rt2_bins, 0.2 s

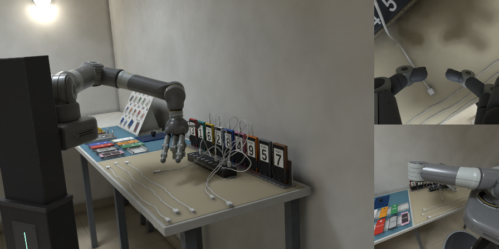R 443 -255 63, -16 -7 -99, -96 -24 17, 31, tips 0 -28 158, 30 123 159, 0 26 160, -30 125 157. Base. Camera -991 -1081 537, 86 47 -19, 46 -88 -7

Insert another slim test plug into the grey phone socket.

0 122 130 142 128 128 128 203 128 128 128 128 128 128 128 128 128 128 128 128 128 128 128
